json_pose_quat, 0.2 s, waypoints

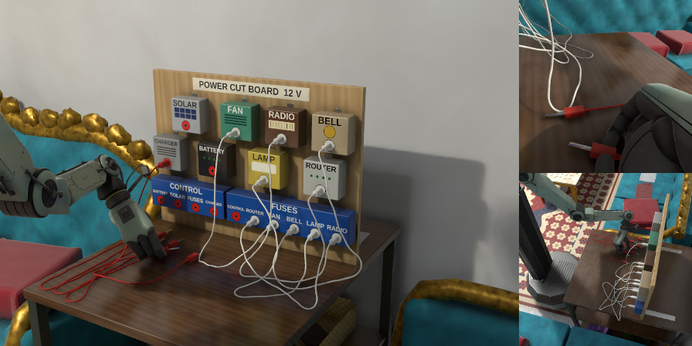R 647 38 5, 40 -25 -88, -64 -77 -7, 1, tips 22 42 128, 24 69 131, 8 54 76, -13 51 68. Base. Camera -471 -949 694, 81 50 -31, 52 -85 -1
{"arm": {"position": [0.647, 0.038, 0.005], "rotation": [0.050, 0.910, -0.336, 0.236], "gripper": 0.001, "thumb": [0.022, 0.042, 0.128], "index": [0.024, 0.069, 0.131], "middle": [0.008, 0.054, 0.076], "ring": [-0.013, 0.051, 0.068]}, "base": [0.000, 0.000, 0.000]}

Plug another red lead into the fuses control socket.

{"arm": {"position": [0.647, 0.037, 0.034], "gripper": 0.000, "thumb": [0.025, 0.063, 0.117], "index": [0.029, 0.048, 0.118]}}
